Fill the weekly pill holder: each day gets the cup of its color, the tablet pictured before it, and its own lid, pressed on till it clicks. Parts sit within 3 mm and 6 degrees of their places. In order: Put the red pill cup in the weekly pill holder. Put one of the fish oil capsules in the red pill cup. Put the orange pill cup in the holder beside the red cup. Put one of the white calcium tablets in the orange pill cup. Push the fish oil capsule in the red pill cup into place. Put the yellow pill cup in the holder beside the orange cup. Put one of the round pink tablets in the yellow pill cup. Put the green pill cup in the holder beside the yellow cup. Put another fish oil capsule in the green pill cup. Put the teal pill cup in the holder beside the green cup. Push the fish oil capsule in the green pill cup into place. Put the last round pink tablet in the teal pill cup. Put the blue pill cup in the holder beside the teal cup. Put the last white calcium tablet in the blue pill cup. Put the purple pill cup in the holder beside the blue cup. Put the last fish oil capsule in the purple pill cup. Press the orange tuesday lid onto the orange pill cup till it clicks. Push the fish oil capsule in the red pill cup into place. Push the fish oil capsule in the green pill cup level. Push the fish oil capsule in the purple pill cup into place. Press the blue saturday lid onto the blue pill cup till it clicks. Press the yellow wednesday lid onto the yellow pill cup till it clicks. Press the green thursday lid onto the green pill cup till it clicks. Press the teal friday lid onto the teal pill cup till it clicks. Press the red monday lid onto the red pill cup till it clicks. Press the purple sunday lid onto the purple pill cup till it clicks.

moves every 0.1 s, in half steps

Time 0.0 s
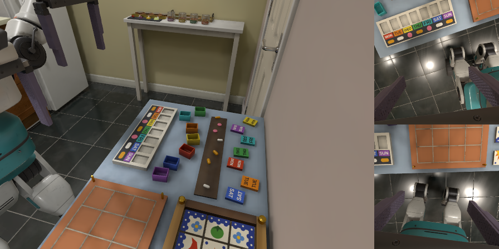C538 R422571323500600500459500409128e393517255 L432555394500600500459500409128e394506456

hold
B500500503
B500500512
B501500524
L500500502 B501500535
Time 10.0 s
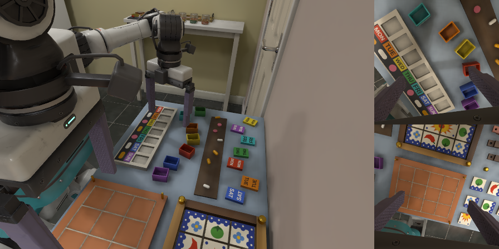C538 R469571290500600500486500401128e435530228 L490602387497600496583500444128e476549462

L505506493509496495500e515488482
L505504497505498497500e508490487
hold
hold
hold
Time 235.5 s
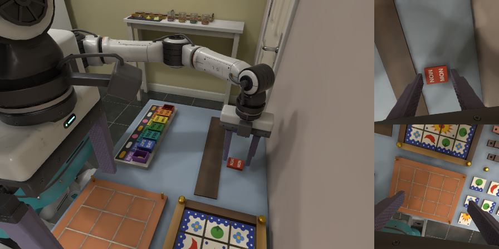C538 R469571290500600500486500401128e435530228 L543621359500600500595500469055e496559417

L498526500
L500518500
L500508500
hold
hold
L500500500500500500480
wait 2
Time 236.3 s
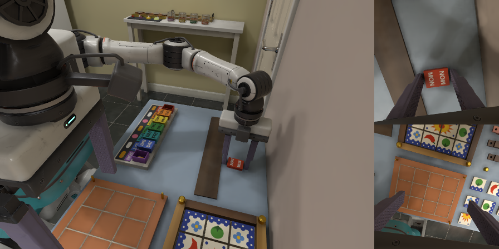C538 R469571290500600500486500401128e435530228 L543624359500600500595500469055e496561417

hold
hold
hold
hold
hold
L500474500
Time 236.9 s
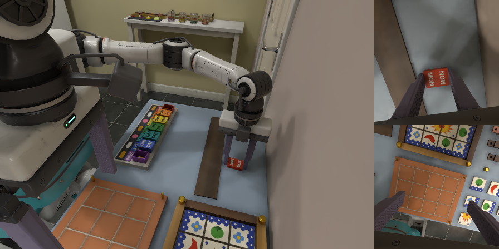C538 R469571290500600500486500401128e435530228 L543624359500600500595500469046e496561417

L498452502
L490448511
L480460525
L462474549
L443488568500498502500
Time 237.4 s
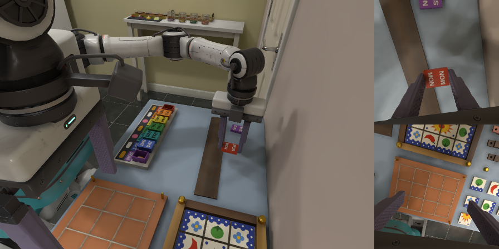C538 R469571290500600500486500401128e435530228 L536612367501600500595499469046e494556426

L435496579
L430500582502496502500
L428502584
L430502584500498502500
L430502582500498502500
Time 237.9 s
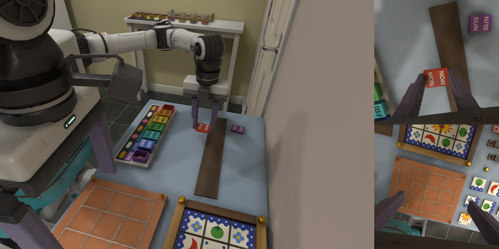C538 R469571290500600500486500401128e435530228 L517612389502600500596498471046e484558453

L430502582501498504500
L430500582501496504500
L430500584
L430502584500498502500
L432504580500498502500
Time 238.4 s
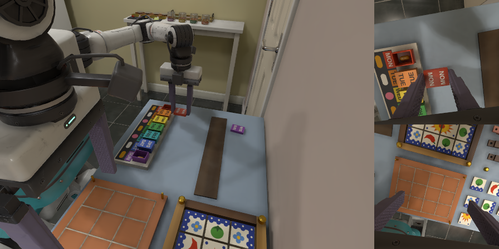C538 R469571290500600500486500401128e435530228 L498612412501600500596499474046e463558475

L440506573502498502500
L447506563502498502500
L462506545
L477506527500498500500
L490504513
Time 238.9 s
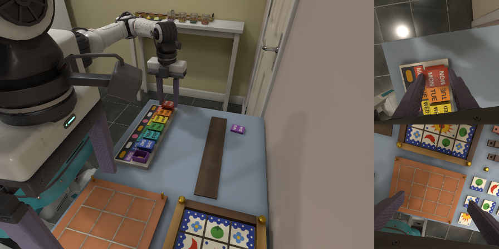C538 R469571290500600500486500401128e435530228 L487614425501600500597499475046e443558485

hold
hold
L500506500
L500510500
L500510500
L500508500
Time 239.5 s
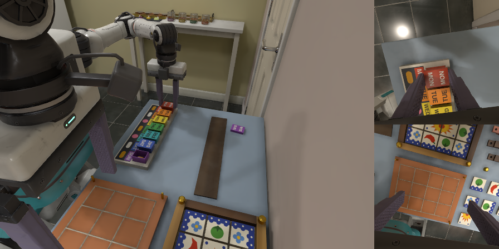C538 R469571290500600500486500401128e435530228 L487616425500600500597500475046e442558485

L500506502
L500508500
L500516500
L500522500
L500528500
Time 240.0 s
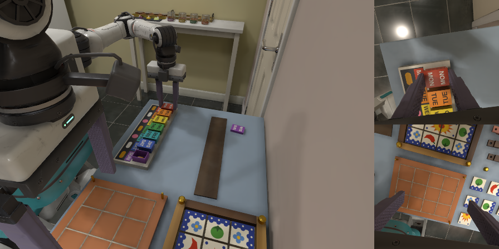C538 R468571290500600500486500401128e435529228 L487617425501600500597499475046e442558485

L500534500502500502500
hold
L500532502500500502500
hold
hold
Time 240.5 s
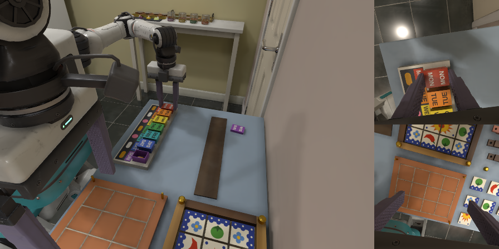C538 R468572290500600500486500401128e435530228 L487617425501600500597499475046e442558485

L500516500
L500504500500500502513
L500500500
hold
hold
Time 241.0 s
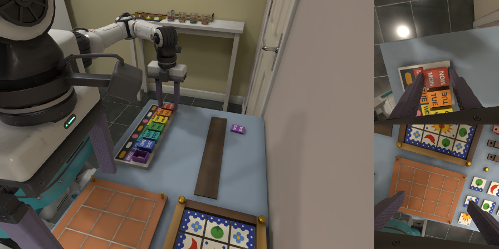C538 R469571290500600500486500401128e435530228 L487617425500600500597500475059e442558485

hold
hold
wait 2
L500490500
L502482500
L513482496
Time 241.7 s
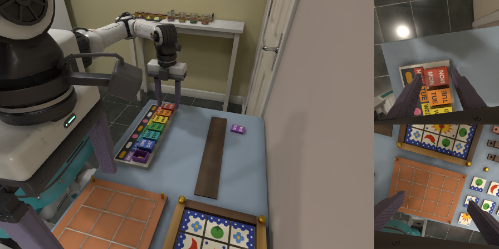C538 R469571290500600500486500401128e435529228 L487615425500600500597500475059e443558485

L526486490500502500496
L554490478500504500500e556498479
L578496470500506500500e576498468
L590500468500506500500e580500458
L594500466500506498500
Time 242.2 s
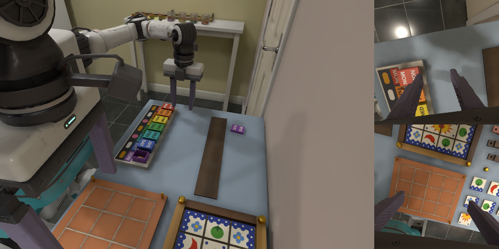C538 R469572290500600500486500401128e435530228 L504613419499600500596501472055e459558477

L595500464500506498500
L593502464500506498500
L594502466500506498500
L594500466500506498500
L594504466498506498500
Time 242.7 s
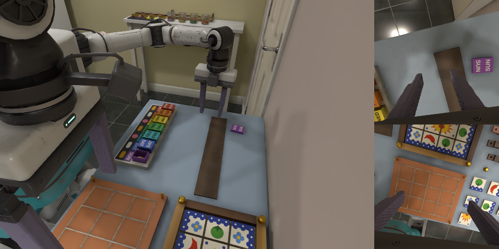C538 R469571290500600500486500401128e435529228 L530613409499600501594501466055e478559461

L594510466498506498500
L586516469501506496500
L573522473501504496500
L551522482500504498500
L532520491
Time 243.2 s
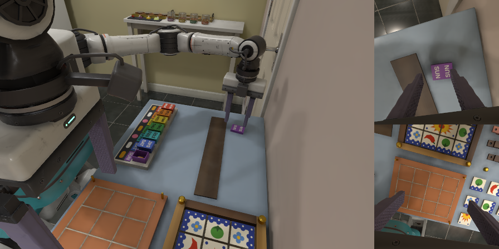C538 R469571290500600500486500401128e435529228 L550617401499600500592501462055e489559443

L517512497
hold
hold
hold
hold
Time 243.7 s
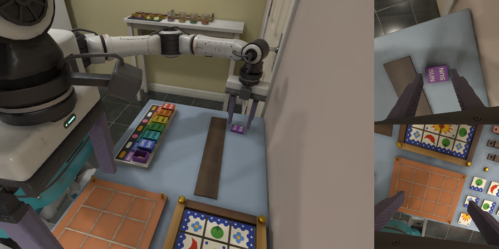C538 R469571290500600500486500401128e435529228 L552619401500600500592501462055e490560441

L500514500
L500526500
L500526500
L500516500
L500508500
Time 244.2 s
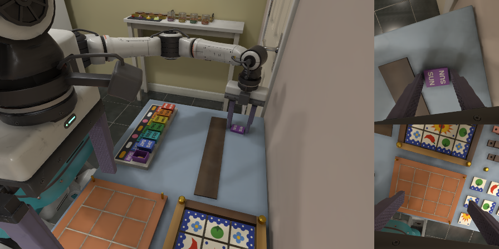C538 R469571290500600500486500401128e435529228 L552624401500600500592501462055e490562441

hold
hold
L500500500500500498480
hold
hold
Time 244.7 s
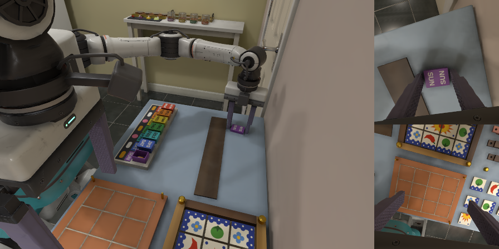C538 R469571290500600500486500401128e435529228 L552624401500600501592500462055e489562442

hold
hold
hold
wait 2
L500474500
L498450500
